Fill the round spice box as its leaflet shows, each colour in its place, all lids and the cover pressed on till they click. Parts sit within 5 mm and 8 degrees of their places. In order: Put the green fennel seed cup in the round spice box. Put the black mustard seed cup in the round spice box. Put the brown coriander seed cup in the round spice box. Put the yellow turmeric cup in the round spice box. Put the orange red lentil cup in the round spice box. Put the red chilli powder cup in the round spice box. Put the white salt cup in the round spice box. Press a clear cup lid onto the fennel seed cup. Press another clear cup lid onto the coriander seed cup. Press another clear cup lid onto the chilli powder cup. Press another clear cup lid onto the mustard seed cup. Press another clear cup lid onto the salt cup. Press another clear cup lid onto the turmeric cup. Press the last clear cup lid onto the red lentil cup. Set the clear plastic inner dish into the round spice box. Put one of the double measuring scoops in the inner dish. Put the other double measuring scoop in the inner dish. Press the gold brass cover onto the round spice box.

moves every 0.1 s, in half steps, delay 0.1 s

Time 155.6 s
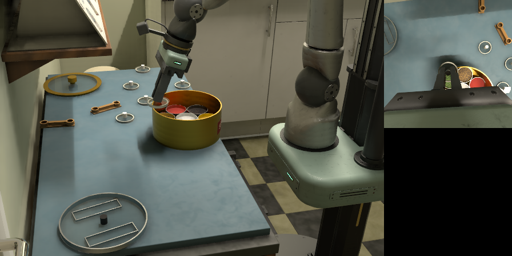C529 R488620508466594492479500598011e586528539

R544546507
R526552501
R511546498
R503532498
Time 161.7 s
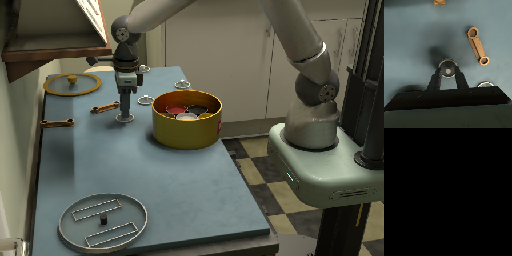C529 R460647540493600499479500598030e541542530

R500504500
hold
R498500501500500500470
hold
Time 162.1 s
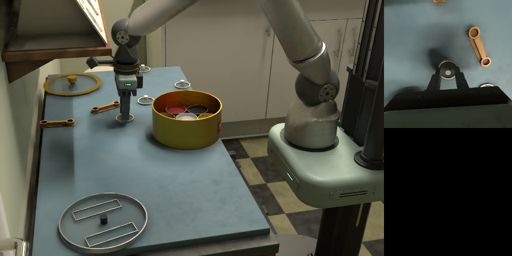C529 R460648540493600499479500598030e541543530

R500500500
hold
hold
hold
R501476502
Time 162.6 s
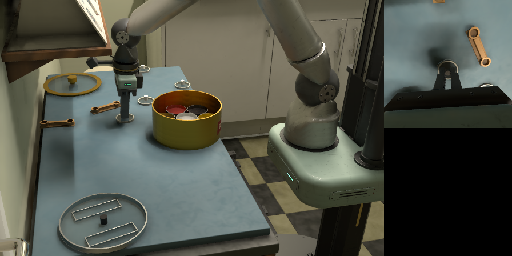C529 R460647540493600499479500598011e541543530

R505450501
R519430493
R534418482
R550418470
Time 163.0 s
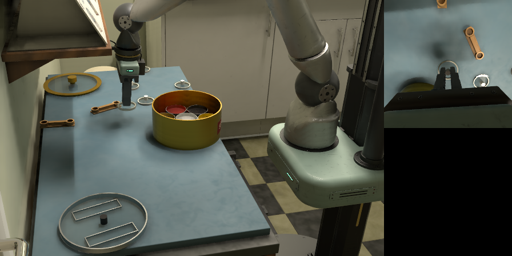C529 R464633538493600499479500598011e551537531

R561432459
R571448451
R575466446
R568494450
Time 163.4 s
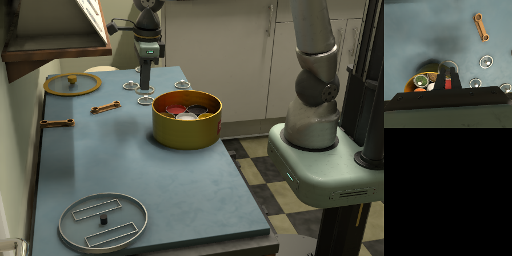C529 R481621526492600499479499598011e568531534

R555520460
R537540476
R520552486
R506544494
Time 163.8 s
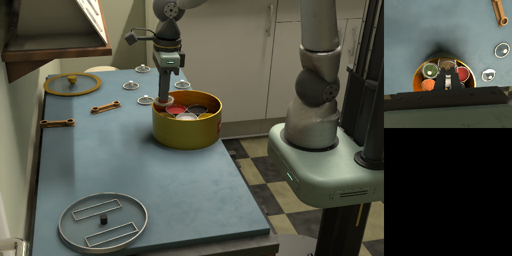C529 R488629521493600499479500598011e572530534

R502530499
R501516502
hold
hold
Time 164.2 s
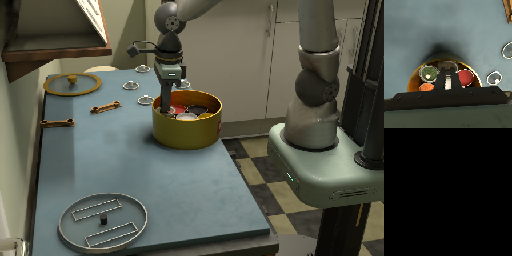C529 R489633521493600499479500598011e571531533

hold
R497508499
R496516500
R497516499
R500512500
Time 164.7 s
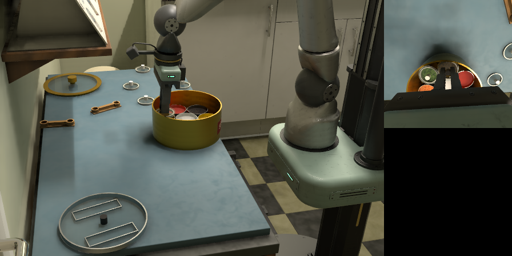C529 R488635521493600499479500598011e569531533

R500514500
R500514500
R500512500
R500512500
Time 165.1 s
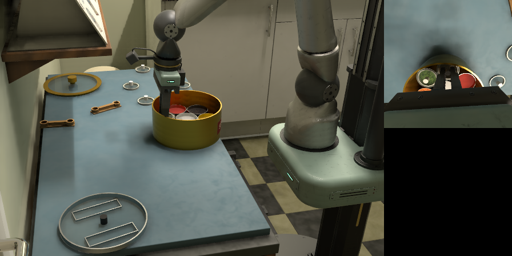C529 R488638521493600499479500598011e568531532

R500512500
hold
R500506500
R500500500
R500492500
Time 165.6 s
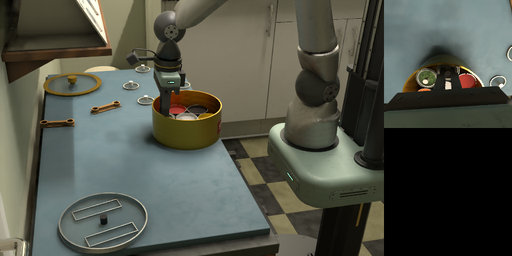C529 R488638521493600499479500598011e568531532

R500488500
R500490500
hold
R500498500
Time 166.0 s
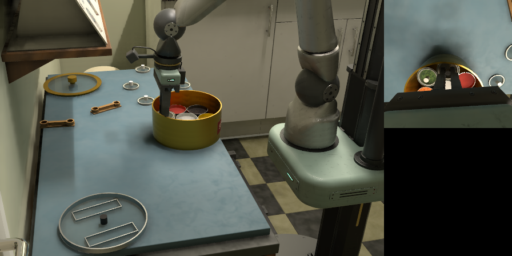C529 R488636521493600499479500598011e569531533

hold
R500500500
R500506500
R500510500
R500508500
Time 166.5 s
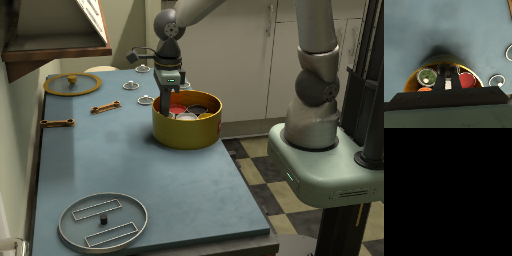C529 R488637521493600499479500598011e568531532

R500504500500500500514
R500502500500500500510
hold
hold
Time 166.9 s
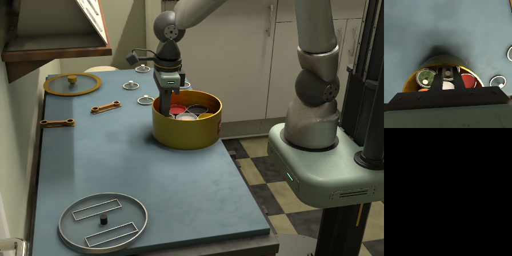C529 R488638521493600499479500598021e568531532

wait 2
R507480503
R511458510
R518444531
R523444554
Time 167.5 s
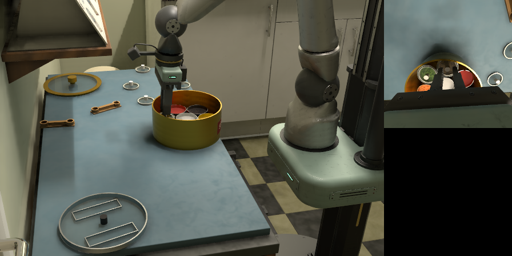C529 R490632523493600499479500598021e574530535

R525456576499500498500
R524474591501500497509
R521494597501500495500
R518512596501502495500
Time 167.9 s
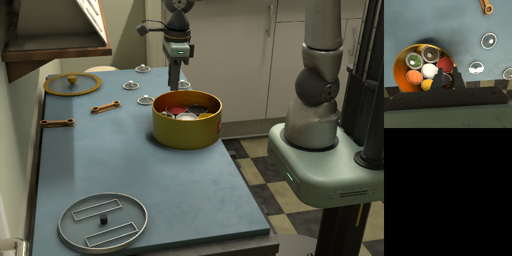C529 R495624541494600499479500598029e581529541

R514530590501502495500
R512544579501500495500
R507552559501500495500
R504552537502500496500
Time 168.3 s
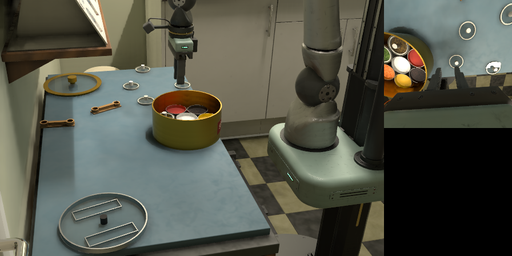C529 R498633561499600499480501598030e575530541

R501542518
R499528505502500499500
R501514502
R500504500
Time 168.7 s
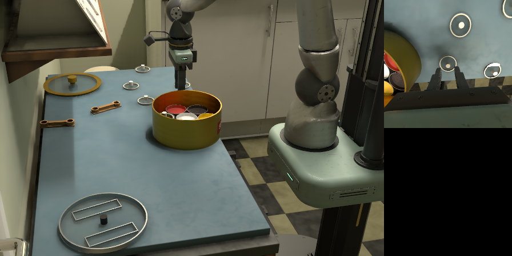C529 R498639563500600500479500598030e570531540

hold
hold
R500512500
R500524500
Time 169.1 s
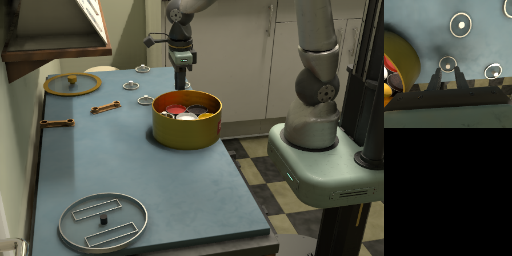C529 R498640563500600500479500598030e569531540

R500528500
R500526500
R500522500
R500516500
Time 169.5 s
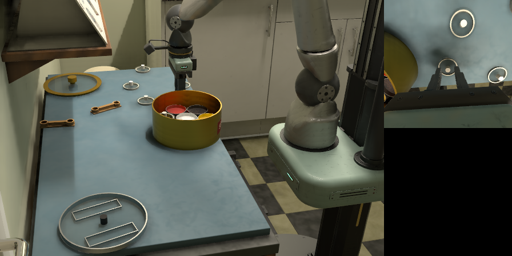C529 R498646563500600500479500598030e565532540

R500508500
R500504500
R500502500
hold
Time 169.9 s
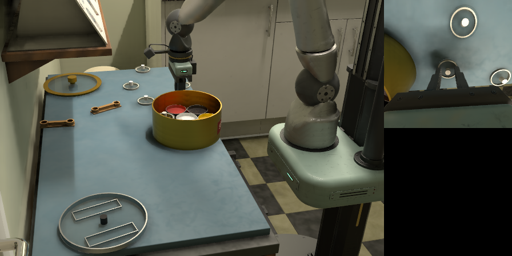C529 R498648563500600500479500598030e564532539

R500500500500500500470
hold
hold
hold
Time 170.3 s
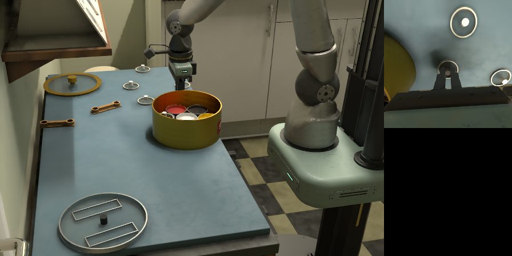C529 R498648563500600500479500598011e564532540

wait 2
R498478501
R497452499
R494430490
R490416476
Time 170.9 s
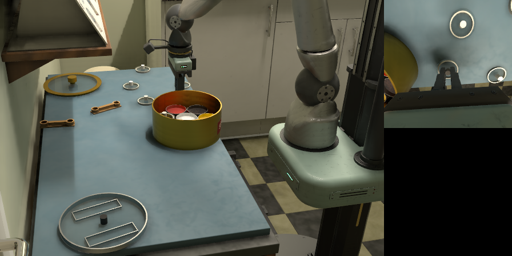C529 R498640563500600500480500598011e570530540

R490418457
R493430437
R496450419
R500470409
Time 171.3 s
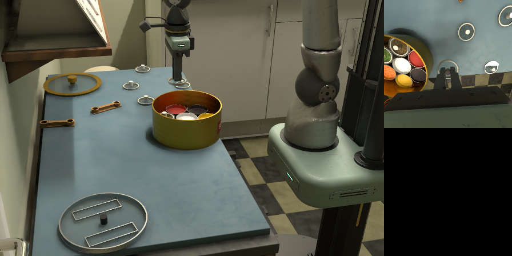C529 R496623552500600500480500598011e579529540

R501498416
R500522430
R499542456
R499550479
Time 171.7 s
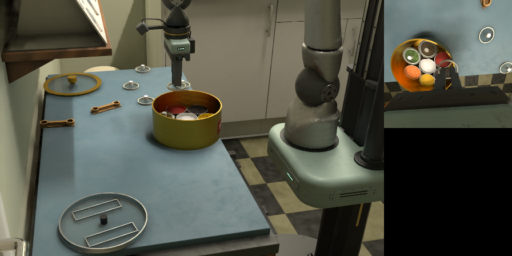C529 R496625535500600501479499598011e578529538

R500542496
R500528500
R499512503
hold
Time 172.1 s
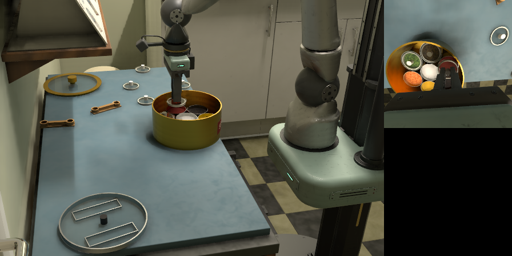C529 R496633533500600500479500598011e574530537

R500500500
hold
R500502500
R500508500
R499516503
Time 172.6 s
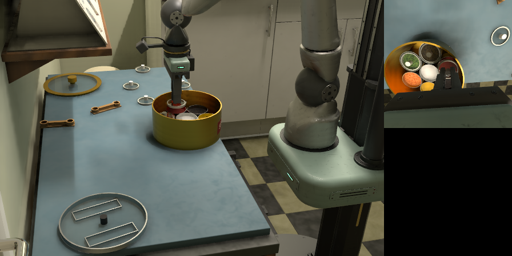C529 R496634533500600500479500598011e574530537

R499516503
R500512500
R500512500
R500514500
